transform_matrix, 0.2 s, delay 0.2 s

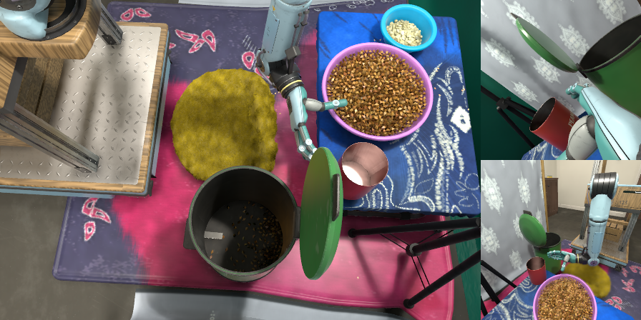R 857 -152 370, 91 -39 -11, -39 -92 0, 96, tips 15 -31 112, 21 124 112, 4 124 113, -13 125 110, -29 120 90. Camera 665 -537 1235, -3 33 -94, 100 6 -1
matrix: 0.101 -0.391 0.915 0.857 -0.044 -0.920 -0.388 -0.152 0.994 -0.001 -0.110 0.370; gripper: 0.096; thumb: 0.015 -0.031 0.112; index: 0.021 0.124 0.112; middle: 0.004 0.124 0.113; ring: -0.013 0.125 0.110; little: -0.029 0.120 0.090

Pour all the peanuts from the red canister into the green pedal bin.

matrix: 0.098 -0.391 0.915 0.852 -0.042 -0.921 -0.388 -0.140 0.994 0.000 -0.107 0.377; thumb: 0.015 -0.030 0.112; little: -0.029 0.120 0.089
